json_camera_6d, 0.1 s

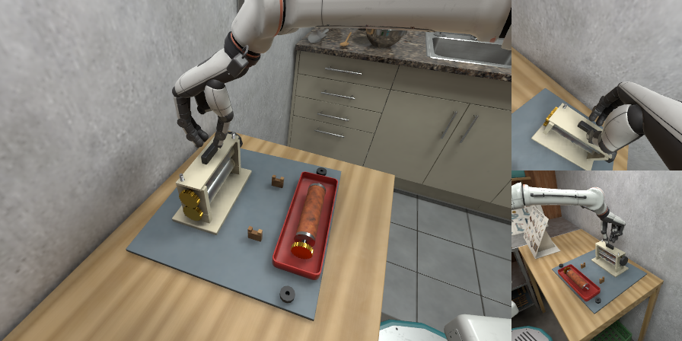R -105 -72 585, 1 75 66, -94 -21 25, 19, tips 21 45 176, 33 85 179, 8 85 178, -14 60 81, -31 59 73. Base. Camera 532, 0 -74 -67
{"arm": {"position": [-0.105, -0.072, 0.585], "rotation": [-0.333, 0.628, -0.703, -0.943, -0.215, 0.254], "gripper": 0.019, "thumb": [0.021, 0.045, 0.176], "index": [0.033, 0.085, 0.179], "middle": [0.008, 0.085, 0.178], "ring": [-0.014, 0.060, 0.081], "little": [-0.031, 0.059, 0.073]}, "base": [0.000, 0.000, 0.000]}

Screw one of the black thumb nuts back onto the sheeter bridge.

{"arm": {"position": [-0.090, -0.068, 0.559], "rotation": [-0.308, 0.634, -0.710, -0.951, -0.197, 0.237], "gripper": 0.049, "thumb": [0.021, 0.029, 0.176], "index": [0.033, 0.102, 0.178], "middle": [0.008, 0.102, 0.178], "ring": [-0.014, 0.057, 0.090], "little": [-0.030, 0.056, 0.081]}, "base": [0.000, 0.000, 0.000]}
